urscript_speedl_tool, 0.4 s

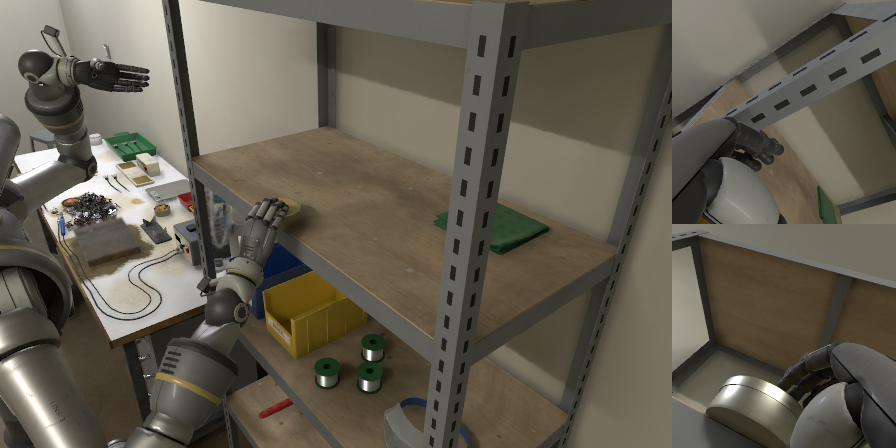R -124 461 860, 38 12 92, 4 -99 11, 54, tips 13 6 104, 18 73 105, 4 72 105, -11 73 102, -23 75 92. L -454 236 1126, 81 -8 -59, -58 -29 -76, 81, tips 13 10 103, 18 -89 104, 3 -89 105, -11 -90 102, -24 -88 86. Camera 1848, 0 48 88, 100 0 0

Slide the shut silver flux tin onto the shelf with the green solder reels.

speedl(in_tool([0.000, 0.000, 0.000, 0.00, 0.00, 0.00]), a=5) # right
rq_move(134) # right
set_thumb([0.000, 0.026, 0.000]) # right
set_index([0.000, -0.024, 0.000]) # right
set_middle([0.000, -0.021, 0.000]) # right
set_ring([0.000, -0.023, 0.000]) # right
set_little([0.000, -0.018, 0.000]) # right
speedl(in_tool([0.000, 0.000, 0.000, 0.00, 0.00, 0.00]), a=5) # left
rq_move(0) # left
set_thumb([0.000, 0.000, 0.000]) # left
set_index([0.000, 0.000, 0.000]) # left
set_middle([0.000, 0.000, 0.000]) # left
set_ring([0.000, 0.000, 0.000]) # left
set_little([0.000, 0.000, 0.000]) # left
